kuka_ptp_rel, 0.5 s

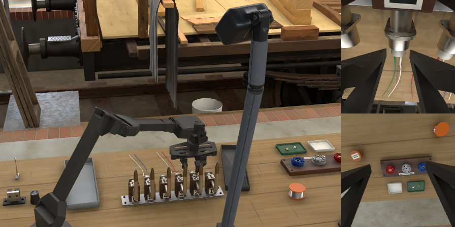R joints 0 -19 90 0 110 -2, 300 -470 323, -3 0 -100, -2 100 0, 66. L joints 59 36 71 -14 66 68, 375 33 51, 26 1 -97, -6 100 -1, 28. Camera -1116 296 981, 90 -12 -43, -13 -99 1

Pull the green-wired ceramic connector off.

L: PTP_REL {A1 -0.11, A2 0.04, A3 0.00, A4 0.17, A5 -0.07, A6 -0.15}
L: GRIP(10.1)
